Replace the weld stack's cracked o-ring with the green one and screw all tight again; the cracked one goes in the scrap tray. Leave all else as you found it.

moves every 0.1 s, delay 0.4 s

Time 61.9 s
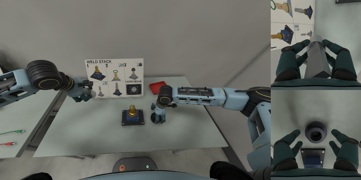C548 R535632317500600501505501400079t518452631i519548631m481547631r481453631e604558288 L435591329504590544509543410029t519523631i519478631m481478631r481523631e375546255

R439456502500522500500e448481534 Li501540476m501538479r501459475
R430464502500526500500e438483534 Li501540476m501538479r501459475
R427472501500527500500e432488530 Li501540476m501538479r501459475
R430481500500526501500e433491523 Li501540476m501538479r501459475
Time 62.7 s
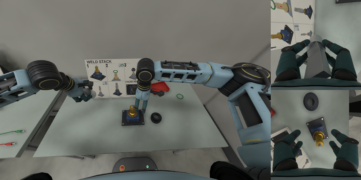C548 R503601319501600500464500407078t518453631i519547631m481547631r481453631e578547304 L435592329504590544509543410029t519523631i519478631m481478631r481523631e375546254

Li501540476m501538479r501459475
Li501540476m501538479r501459475
R501500499 Li501540476m501538479r501459475
Li501540476m501538479r501459475
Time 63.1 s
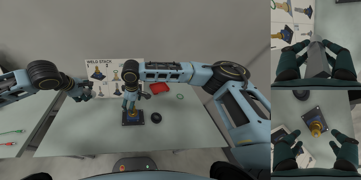C548 R496606319500600500456500410078t518453631i519547631m481547631r481453631e571549306 L435592329504590544509543410029t519523631i519478631m481478631r481523631e375546255

R501506499t500506500i500495500m500495500r500505500 Li501540476m501538479r501459475
R501517498 Li501540476m501538479r501459475
R501529498t500506500i500495500r500505500 Li501540476m501538479r501459475
R501537498t500505500i500495500m500495500r500505500 Li501540476m501538479r501459475
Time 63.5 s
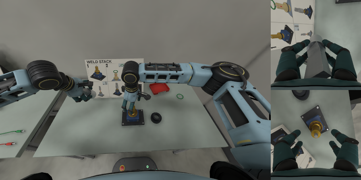C548 R496606319500600500456500410078t518453631i519547631m481547631r481453631e571549306 L435592329505590544509543410029t519523631i519478631m481478631r481523631e375547254

R501538499i500495500m500495500r500505500 Li501540476m501538479r501459475
R501533499t500501500i500499500m500499500r500501500 Li501540476m501538479r501459475
R501526499t500506500i500492500m500493500r500508500 Li501540476m501538479r501459475
R502520498t500501500i500499500m500499500r500501500 Li501540476m501538479r501459475
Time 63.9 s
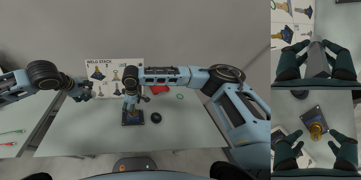C548 R496614319500600500456500410065t518460631i519542631m481542631r481458631e571553306 L435592329505590544509543410029t519523631i519478631m481478631r481523631e375547254

R501514498t500505500i500492500m500492500r500508500 Li501540476m501538479r501459475
Rt500498500i500501500m500501500r500499500 Li501540476m501538479r501459475
Rm500501500 Li501540476m501538479r501459475
R501500499 Li501540476m501538479r501459475
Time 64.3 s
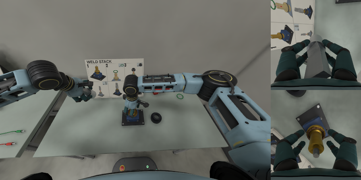C548 R496624319500600500456500410056t518465631i519536631m481537631r481463631e570558305 L435592329505590544509543410029t519523631i519478631m481478631r481523631e375547254

Li501540476m501538479r501459475
Li501540476m501538479r501459475
Rt500506500i500494500m500494500r500506500 Li501540476m501538479r501459475
Rt500512500i500488500m500488500r500512500 Li501540476m501538479r501459475
Rt500512500i500488500m500488500r500512500 Li501540476m501538479r501459475
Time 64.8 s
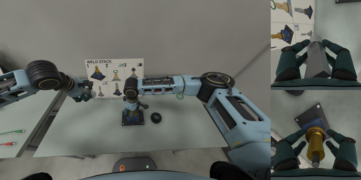C548 R496626319500600500456500410058t518463631i519537631m481537631r481463631e570559305 L435592329505590544509543410029t519523631i519478631m481478631r481523631e375547254

Rt500504500i500496500m500496500r500504500 Li501540476m501538479r501459475
Rt500502500i500496499m500495499r500505499 Li501540476m501538479r501459475
Rt500504499i500493498m500492498r500507498 Li501540476m501538479r501459475
R501499499 Li501540476m501538479r501459475
R501494499e499494501 Li501540476m501538479r501459475
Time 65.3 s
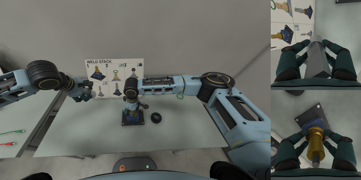C548 R496626319500600500456500410041t518472631i519529632m481529632r481471631e570559305 L435592329505590544509543410029t519523631i519478631m481478631r481523631e375546254

R501488499t500504499r500507499 Li501540476m501538479r501459475
R501481499t500505498i500493498m500492498r500508498 Li501540476m501538479r501459475
R501473499t500506499i500491498m500490498r500510498 Li501540476m501538479r501459475
R501464499t500506498i500490497m500489497r500511497 Li501540476m501538479r501459475
